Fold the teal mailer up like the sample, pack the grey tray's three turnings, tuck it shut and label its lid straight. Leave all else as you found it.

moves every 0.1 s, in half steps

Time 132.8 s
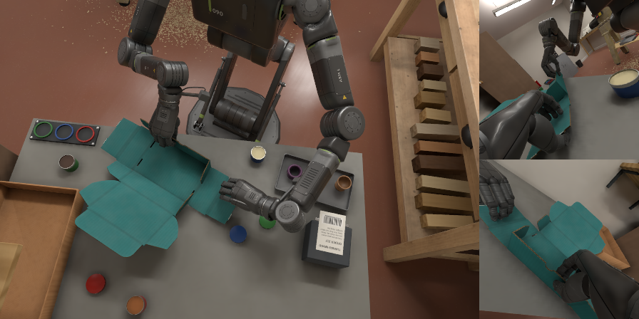C568 R459736364503600498463500407000t515544622i520557624m504555624r487553622l473556609e422728440 L508745324464591523577542452036t515480625i521428625m504428625r488427621l473425609e583702362

R500530500502500506500 L486464505499500498500
R501524502 L479444510497500497500
R500516503501498504500 L472430517
R500508503 L464424523497500497500
L456428528t501498499
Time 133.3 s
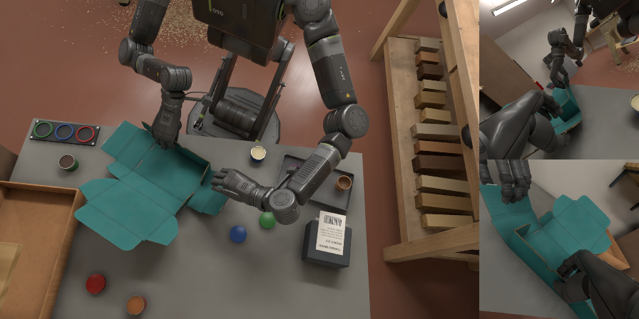C568 R459740364500600499464499407000t515544622i520557624m504555623r487553621l473556609e422729441 L501730327466592521578540452037t515480625i521428625m504428625r488427621l473425609e584698361

L447436533499500498500t501497499e494478490
L442446537499500498500
R498508504 L436454540
Rm500496498r500501500 L432466544499500498500t500498500
L429478546499500498500
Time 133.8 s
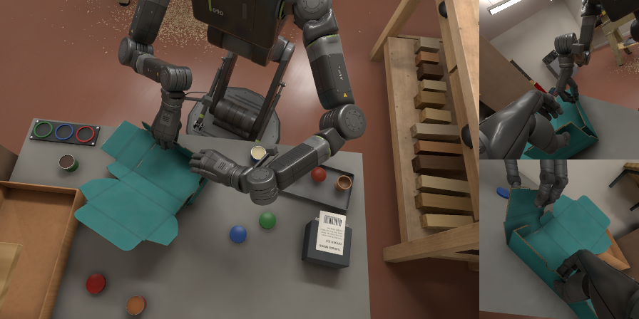C568 R459740364500600499464499407000t515544622i520557624m504555623r487554621l473556609e422728441 L486719337468592520578538451036t515479624i521428625m504428625r488427621l473425609e580695358

Rt500519491m500497499r501497499 L430488545
L447496533
L469498519
L506492498e506490498
Rm500496498r500499500 L538484477499500498500
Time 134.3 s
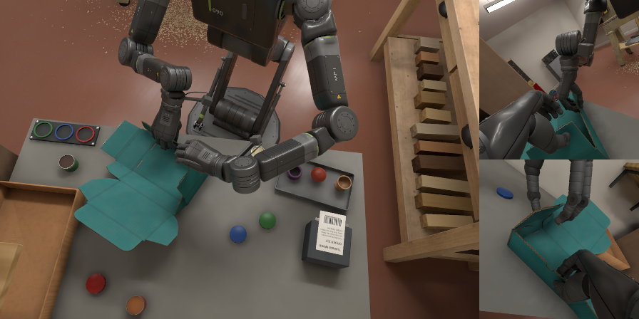C568 R459740363500600499464499407000t516544622i520557624m504555624r488553621l473556609e422728441 L478718342468593520579538451036t515479624i521428625m504428625r488427621l473425609e575696357

L562476459t500497500
L561474455500500500500t500499500i500502500m500503500r500503500l500502500
L532476467t500501500i500504500m500505500r500505500l500504500
L489482488499500498500i500504500m500505500r500505500l500504500
L445504510495496491500i500504500m500505500r500505500l500504500
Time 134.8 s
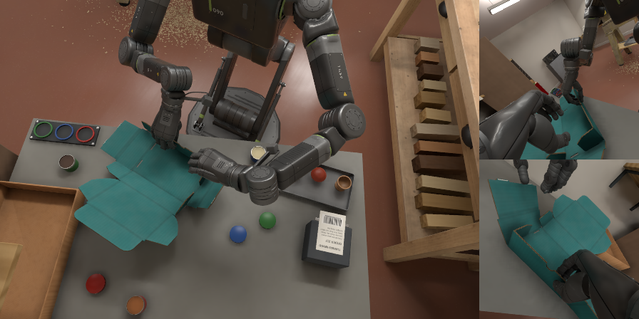C568 R459740364499600499464499407000t515544622i520557624m504555623r488553622l473556609e422728441 L486713333469593519579537451031t515479624i521432625m504433625r488432621l473429609e578692356

L419528526491492484500i500504500r500504500l500505500
L411552532489490478500t500493499i500502499m500501499e445498489
Rm501497499r500500499 L417568530486490475500t500498500i500501500m500501500l500502500
L435584522485492473500t500496500i500501500l500501500
L454596517483494475500t500497501
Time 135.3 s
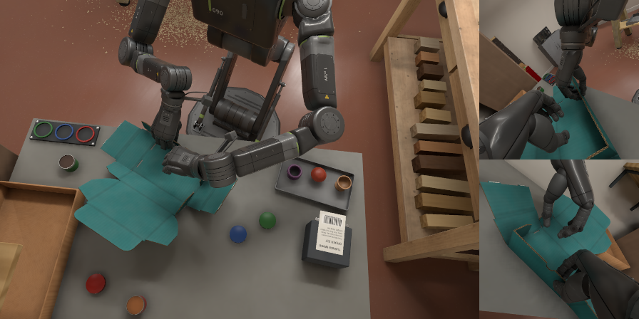C568 R459740364500600499464499407000t516544622i520557624m504556624r487553621l473556609e422728441 L468730339488599507588515455025t515475624i521435625m504436625r488435621l472433609e564692354

Rr500498499 L475600511486496478500t500496500
L485594508489498481500t500496500i500501500m500501500
L494574505494500487500t501487496i500507498m500504498
L497550503496500493500t500497499i501500500m500501499e487510503
L498530501t499502501i500498501m500499501
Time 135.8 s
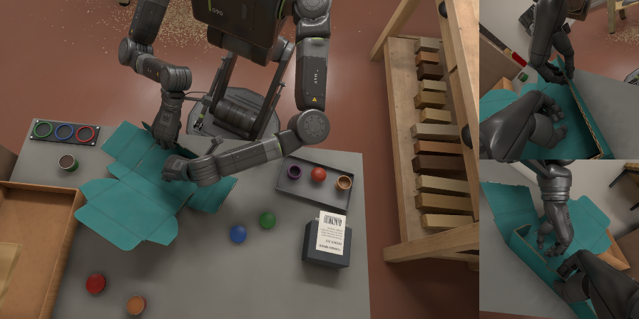C568 R459740364500600499464499407000t516544622i520557624m505556624r487553621l473556609e422728441 L465748340500600501589501455011t516465622i521440624m504438624r488435621l472433609e556697356

L498518501497500500500m500497501
Lt499503501i500497501m500498501
Rt500520490m500496498r500499500 Lt499497500i500501500m499500500
Lt499498500
Lt499499500i500499500
Lt499500500m500499500
Rt499517493i500489496m500497499 Lt499501500
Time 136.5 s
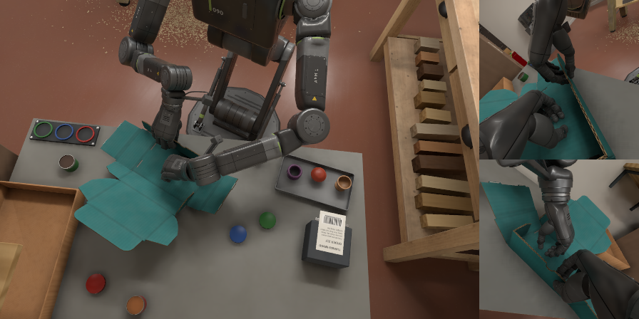C568 R459740364500600499464499407000t516544622i520557624m504555624r487553621l473556609e422729441 L465748340500600500589500455012t517466623i521439624m503438624r488435621l472433609e556697356

Rt498498502i501510501m499509502r500505501l499501500 Li500499501
Rt500462505i502544498m499536502r498522504l497510502
R497508500t501433494i501565487m499557494r497552498l493536498
Rt500430484i500559481m500559485r499564487l496554487
Rt498457483m501537486r501553480l499554475
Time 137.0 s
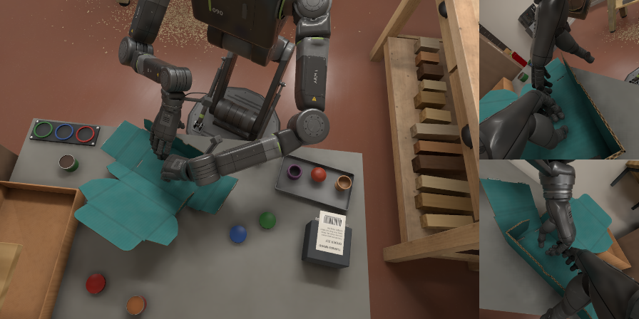C568 R459741364500600500464500407096t515477617i521622612m503617617r485611617l466600604e422729441 L465748340500600500589500455013t517467623i521440624m503437624r488435621l472433609e556697356

Rt498479486r503529484l503531480
Rt501493494i501508495m501509494l502515486
Rt501495495i502507495r501504497l501506493
R497492500t501506504i502497503m500494505r501494506l503495505
R494480502t500512509i502489509m500488509r500488510l503490511 Lt498501501i500498501
